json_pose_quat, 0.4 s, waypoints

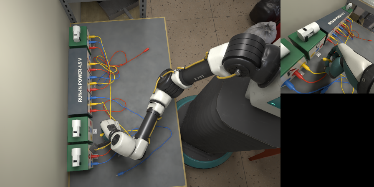R 361 -526 79, 30 -16 -94, -71 -69 -11, 0, tips 18 37 105, 19 57 107, 6 45 62, -10 43 56, -22 42 50. Base. Camera 388 -332 1094, -26 -12 -96, -42 91 0
{"arm": {"position": [0.361, -0.526, 0.079], "rotation": [0.012, 0.903, -0.392, 0.173], "gripper": 0.000, "thumb": [0.018, 0.037, 0.105], "index": [0.019, 0.057, 0.107], "middle": [0.006, 0.045, 0.062], "ring": [-0.010, 0.043, 0.056], "little": [-0.022, 0.042, 0.050]}, "base": [0.000, 0.000, 0.000]}

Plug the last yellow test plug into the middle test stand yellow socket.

{"arm": {"position": [0.374, -0.541, 0.058], "rotation": [0.086, 0.847, -0.499, 0.159], "thumb": [0.021, 0.060, 0.088], "index": [0.024, 0.034, 0.090], "middle": [0.006, 0.045, 0.063], "little": [-0.021, 0.041, 0.050]}}
